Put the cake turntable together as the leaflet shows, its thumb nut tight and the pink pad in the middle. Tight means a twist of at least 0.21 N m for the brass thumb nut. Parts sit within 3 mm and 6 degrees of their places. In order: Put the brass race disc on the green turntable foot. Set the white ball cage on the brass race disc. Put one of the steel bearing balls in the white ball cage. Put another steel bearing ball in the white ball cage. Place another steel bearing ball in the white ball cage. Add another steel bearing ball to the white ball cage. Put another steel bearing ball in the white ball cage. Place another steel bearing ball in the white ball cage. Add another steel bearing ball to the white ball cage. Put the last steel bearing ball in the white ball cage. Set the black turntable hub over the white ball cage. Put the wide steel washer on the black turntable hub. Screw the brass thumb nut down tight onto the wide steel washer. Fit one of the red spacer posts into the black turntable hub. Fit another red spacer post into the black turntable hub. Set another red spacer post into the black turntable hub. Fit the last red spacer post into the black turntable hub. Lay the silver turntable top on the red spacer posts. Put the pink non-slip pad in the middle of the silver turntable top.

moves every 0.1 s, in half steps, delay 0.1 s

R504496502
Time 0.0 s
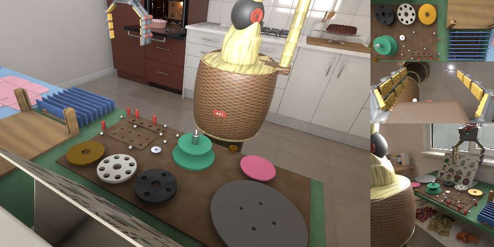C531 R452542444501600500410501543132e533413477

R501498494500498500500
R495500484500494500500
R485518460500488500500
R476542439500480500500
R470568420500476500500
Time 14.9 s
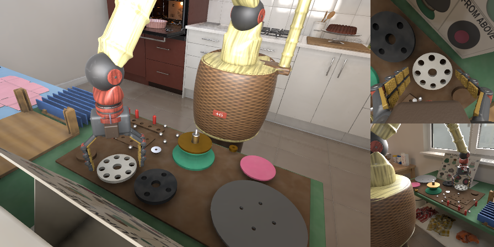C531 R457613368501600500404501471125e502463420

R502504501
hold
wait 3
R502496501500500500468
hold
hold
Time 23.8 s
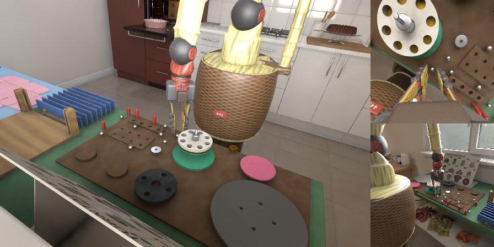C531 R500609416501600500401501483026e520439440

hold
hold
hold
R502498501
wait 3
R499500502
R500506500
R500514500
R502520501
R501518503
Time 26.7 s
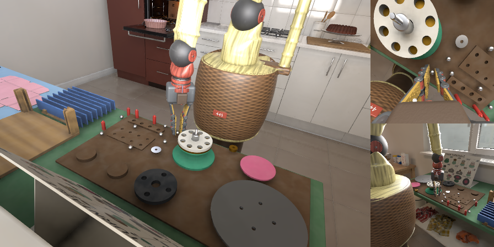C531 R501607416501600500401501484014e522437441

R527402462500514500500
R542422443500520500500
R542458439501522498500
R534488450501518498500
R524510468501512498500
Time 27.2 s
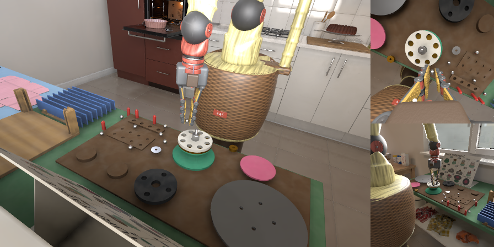C531 R509591404500600501400500499014e534428444

R515516481498508499500
R507514490
R504508497498502499500
R502504501
hold
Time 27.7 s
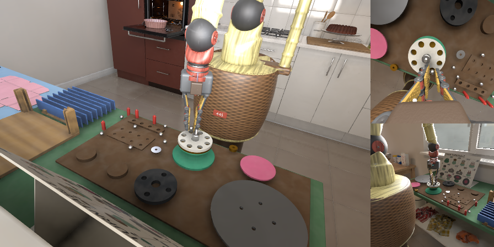C531 R511595401501600500400501503014e534431440

hold
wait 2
R500500504
R500502504
R501506503
R499506502
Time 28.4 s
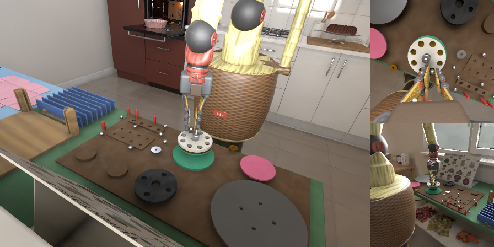C531 R511596401501600500400501503014e533431440

R499504502
hold
hold
hold
R501498503500500500506
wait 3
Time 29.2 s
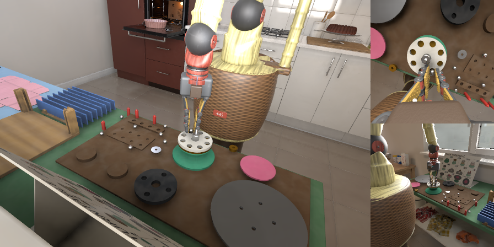C531 R511597401501600501400501503016e533432439

R499496502
hold
R499490502
R499478502
R488466505500504500500
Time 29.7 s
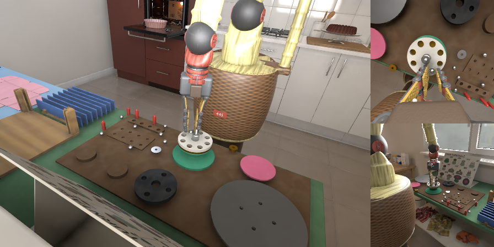C531 R511595401501600500400501503020e533431440

R465462511500510500500
R439478517500516500500
R419504520500520500500
R423530520500520500500
R440544515500516500500
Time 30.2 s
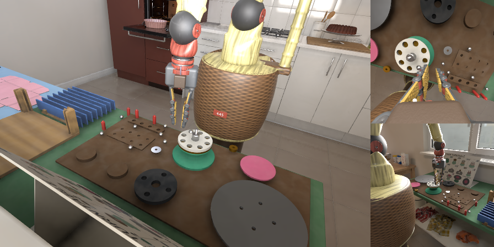C531 R496593404501600500401501516020e526431443

R459550512500512500500
R475552509
R485548506501504503500
R494538503
R497524501
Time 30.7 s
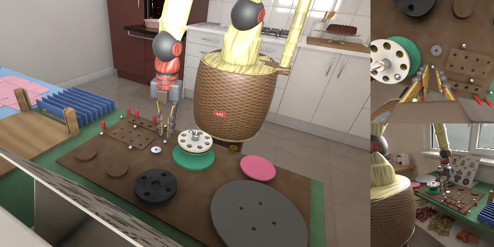C531 R489607406501600501403501523020e517441438

R499512502
R501506503
hold
hold
hold
R501500498498500499505
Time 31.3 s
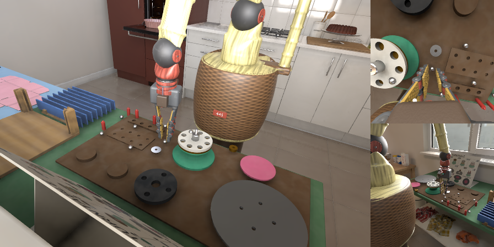C531 R489608406501600501403501522020e516442437

R501506498
R500514500
R502520501
R502518501
R503512504
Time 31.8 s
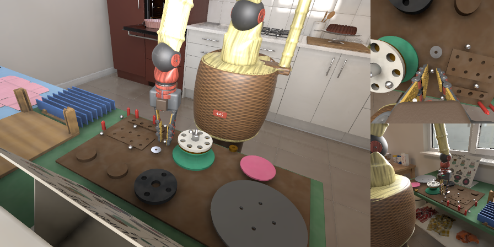C531 R489613405502600500403501522025e514445435

R501502503
hold
hold
R502496501499500502487
hold
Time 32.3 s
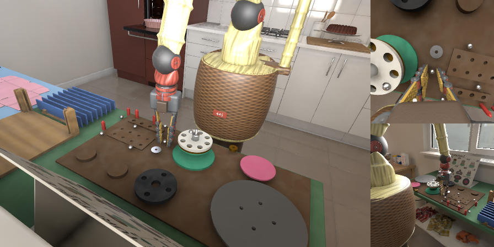C531 R489613405501600500403501522025e514446435

hold
hold
hold
hold
hold
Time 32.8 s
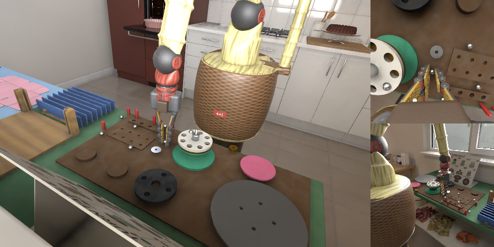C531 R490613405501600500403501522015e514446435

hold
R499490502
R502476501
R507450495500502500500
R518424484500504500500
R530404466500508500500
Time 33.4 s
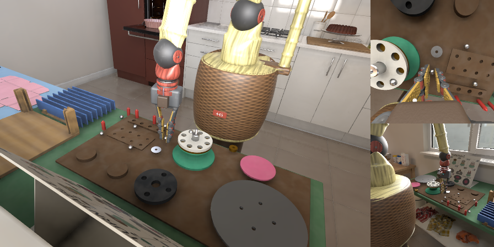C531 R491605404501600500403501524015e519439438

R545396451501512498500
R555402436501516498500
R561418429501518498500
R558448431501516498500
R548482444501512498500
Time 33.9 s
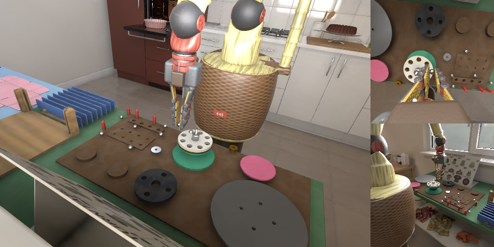C531 R504583388500600500407500536015e534428441

R534516462498510499500
R522540476498506499500
R514546487498504499500
R506542494
R501528498
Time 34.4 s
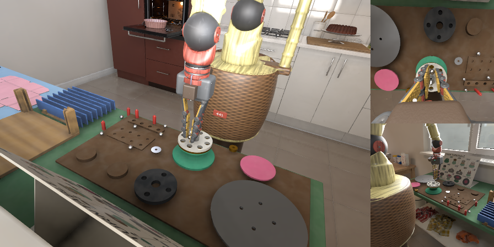C531 R509592382500600500409500541015e534433433

R501518503
R501506503
hold
R499498502
hold
hold
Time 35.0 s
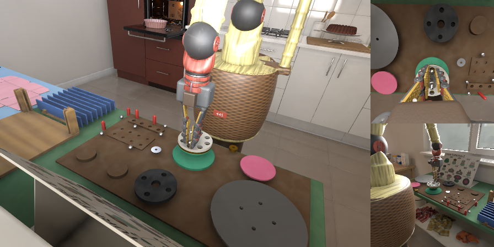C531 R510595382500600500409500541015e533435431

hold
hold
R498496504
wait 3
R501500503
R501502503501500498500
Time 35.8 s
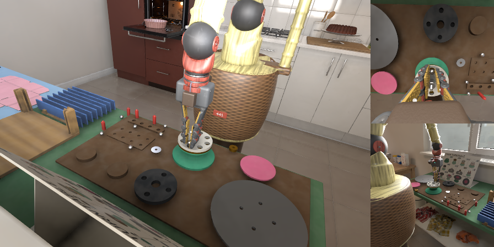C531 R509595382500600500409500541015e533435431

R498506504
R496508503
R499506502
hold
hold
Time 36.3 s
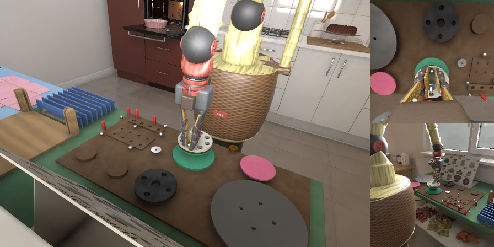C531 R509597382501600500409501541015e532437430

hold
R499498502500500500506
hold
hold
hold
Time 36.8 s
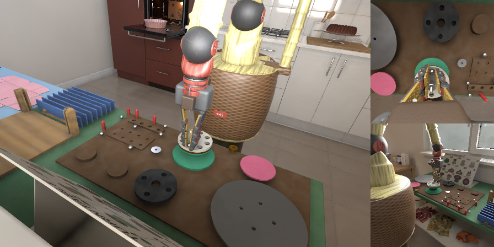C531 R509597382501600501409501541019e532437429

R500496504
hold
R501488503
R499474502
R497450505
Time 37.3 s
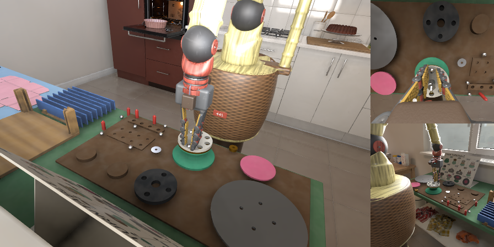C531 R509595382501600500409501541021e533435431

R495424513500498500500
R487420536500494500500
R472440569500490500500
R458478598500486500500
R451514612500484500500
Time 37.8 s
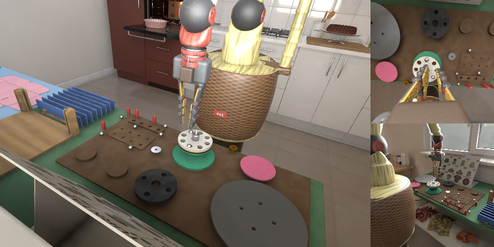C531 R503581396501600499406501534021e535425446

R451544617502484501500
R453562613502484501500
R455570605502484501500
R458572598502486501500
R466566584502488501500
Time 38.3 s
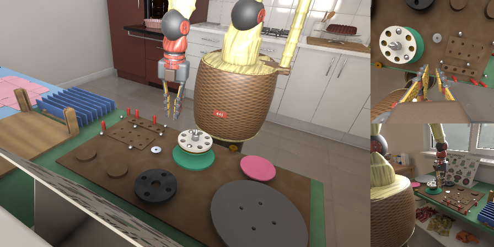C531 R492595420502600499402502522021e522430451

R476558565501492503500
R483546543501494503500
R489534528
R493524517502498501500
R499516511
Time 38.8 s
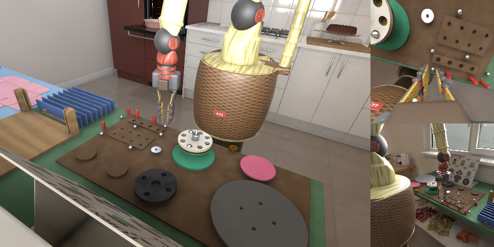C531 R488607431502600500401502517021e513438451

R502508505
hold
hold
hold
hold
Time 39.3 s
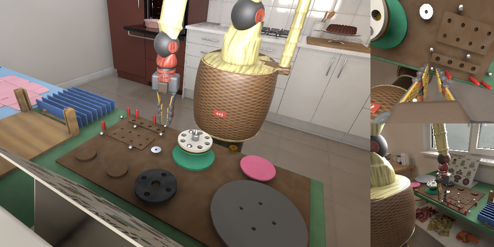C531 R488608432501600500401501517021e512439451

hold
R504498500
hold
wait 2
R501500498499498502505
R501506498
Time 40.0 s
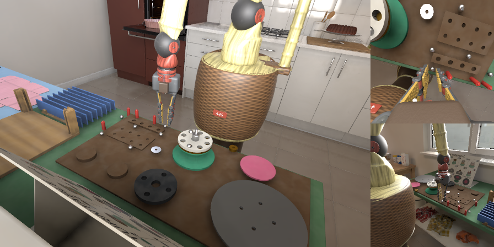C531 R488608431501600500401501516021e512439451

R503516499
R502520501
R502518501
R500510500
hold
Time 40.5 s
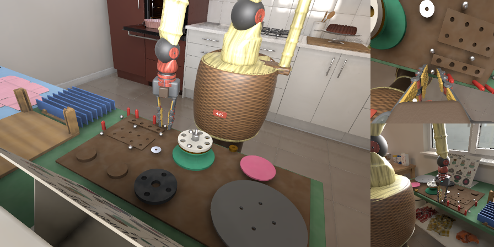C531 R488613431501600500401501516026e509442449

hold
hold
R501496503500500500486
hold
R502498501
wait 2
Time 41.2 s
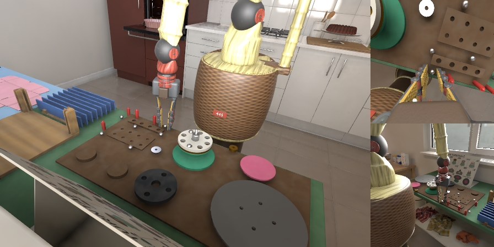C531 R488613431501600500401501516026e509443448

hold
hold
hold
R504490500500502500500
R510476494500504500500
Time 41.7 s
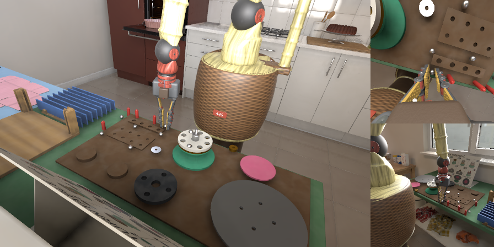C531 R488613431501600500401501516015e510442449

R523456478500512500500
R542438459500526500500
R562426440500536500500
R577424425498544499500
R583428418499548497500
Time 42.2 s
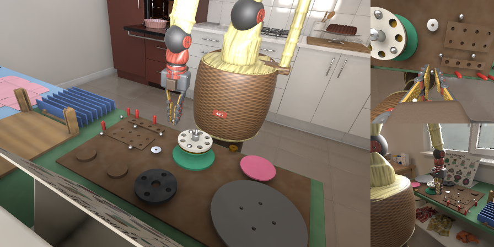C531 R499598420499600500408499539015e525431448

R586438417499550497500
R577454425497546496500
R562472440497538496500
R542488459498526495500
R529502472499518497500
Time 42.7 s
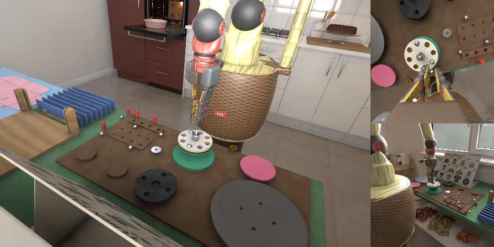C531 R517589402500600500428500570015e539426445

R518514484499512497500
R508524493498506499500
R503526499
R499518502
R501508503
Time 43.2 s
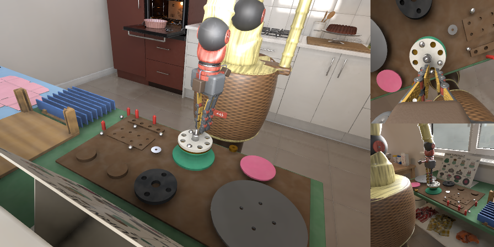C531 R519594400501600500431501573015e538429440

R499502502
hold
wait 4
R498496504
hold
R498496504
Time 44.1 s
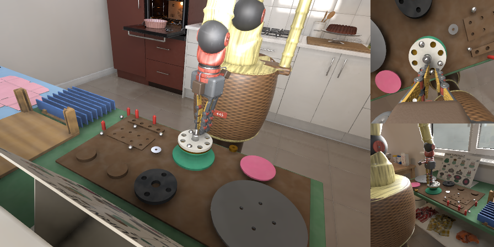C531 R519595400501600500431501573015e538430440

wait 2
R501500503
R501502503
R499506502
R499508502
hold
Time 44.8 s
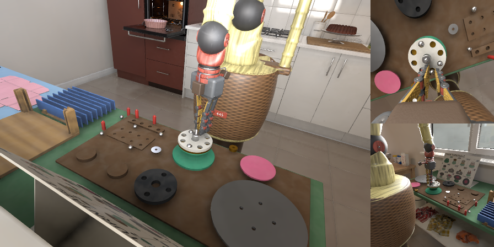C531 R519596400501600500431501573015e537431439

hold
hold
hold
R499498502500500500510
R499498502500500500506
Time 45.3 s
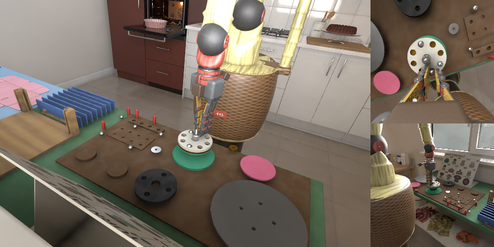C531 R519597400501600500431501573015e537431439

hold
hold
hold
hold
R499490502
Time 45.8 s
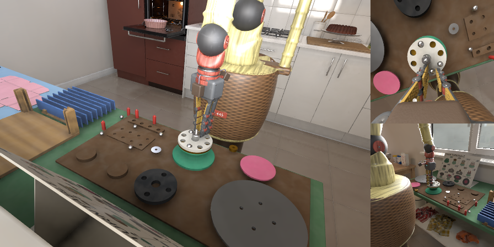C531 R519596400501600500431500573021e537431439

R499476502
R493460505500502500500
R480450507500506500500
R449456511500516500500
R407474513500528500500
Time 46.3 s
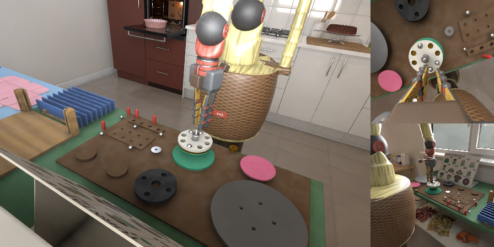C531 R515588401500600500435501576021e538426445

R377496518500536500500
R368510522500538500500
R370516523500540500500
R372520522502540501500
R372524522501538503500
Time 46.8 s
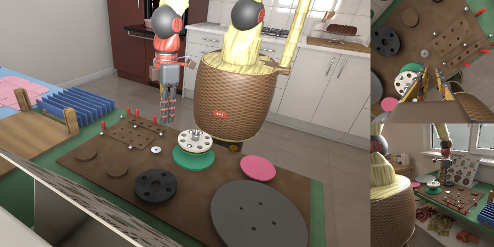C531 R483590405502600499464501593021e520432446

R373528520501538503500
R373532520501538503500
R374534518501538503500
R379536518501536503500
R388536519499534502500
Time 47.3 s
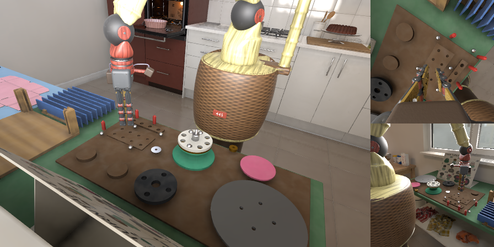C531 R450599410502600499496501600021e500444446

R406534515499530502500
R429528509500522504500
R453524507500516504500
R470518504501510503500
R483514502499506502500
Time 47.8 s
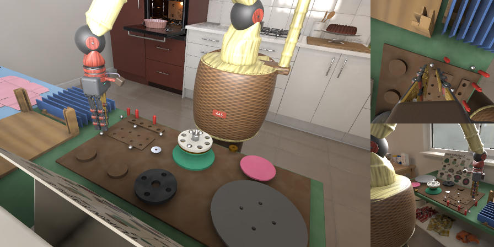C531 R433607412501600499515501599021e488454446

R491508500
R497506501499502502500
hold
hold
hold
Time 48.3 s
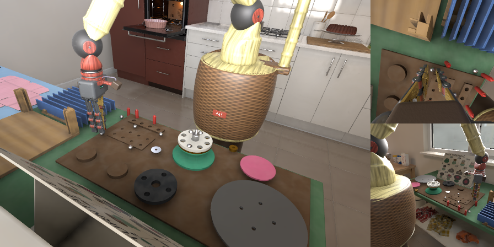C531 R431609412501600499516501599021e487456446

hold
hold
R504496500
hold
R504494500
R504496500
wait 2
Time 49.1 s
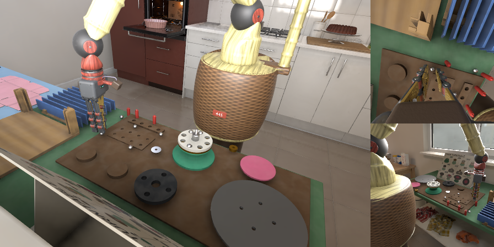C531 R431609412501600499516501599021e487456446

R502500501502500501505
R503504499503500499500
R504512500
R502518501
R504518502
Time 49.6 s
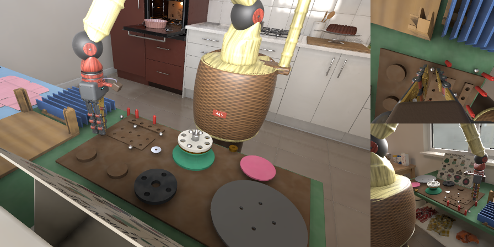C531 R432611412501600500516500599025e486458445

R502510501
hold
R502498501
hold
hold
R502496501500500500486
